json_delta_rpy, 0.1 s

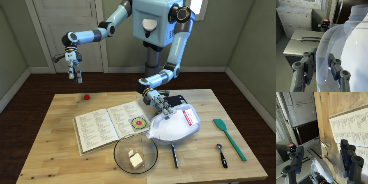R 750 65 280, 43 66 -61, -47 -41 -78, 75. L 591 534 242, 35 94 0, 6 -2 -100, 22. Camera 1077 775 804, -58 -50 -64, -67 74 3

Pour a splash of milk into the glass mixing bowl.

{"left": {"position": {"x": 0.9, "y": -0.2, "z": 1.0}, "rotation": {"roll": 0.6, "pitch": 0.9, "yaw": 0.0}, "grip": 0.00}}
